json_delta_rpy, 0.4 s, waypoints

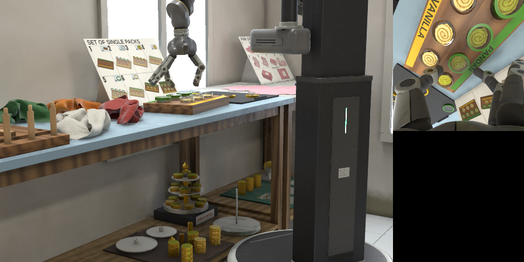R 425 293 97, -1 -4 -100, 36 93 -4, 70, tips 0 -47 175, 30 119 162, 0 46 176, -30 125 157. Base. Camera -1517 1248 277, 87 -45 -17, -46 -89 -1

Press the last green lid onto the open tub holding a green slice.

{"arm": {"position": {"x": 79.0, "y": -118.7, "z": 20.9}, "rotation": {"roll": -0.2, "pitch": 0.0, "yaw": -15.4}, "thumb": {"thumb_x": 0.0, "thumb_y": -0.6, "thumb_z": -0.3}, "index": {"index_x": 0.0, "index_y": 4.9, "index_z": -4.3}, "middle": {"middle_x": 0.0, "middle_y": -0.1, "middle_z": -0.3}, "ring": {"ring_x": 0.0, "ring_y": -0.9, "ring_z": 0.7}}, "base": {"forward": -0.1, "left": 0.0, "turn_left": 0.0}}
